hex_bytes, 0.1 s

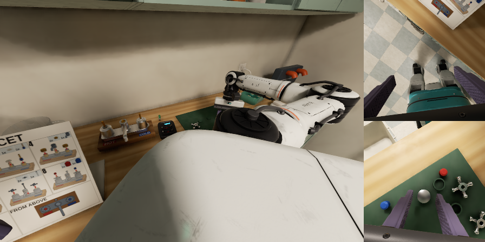R 212 444 464, -9 96 -28, -96 0 28, 50. L -231 175 -38, 0 100 0, 32 0 95, 128. Base. Head -71 39. Camera 499, 0 63 77, 100 0 0

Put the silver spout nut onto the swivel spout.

7F87FC82D8008008009C7800800800800800800000800800800800800
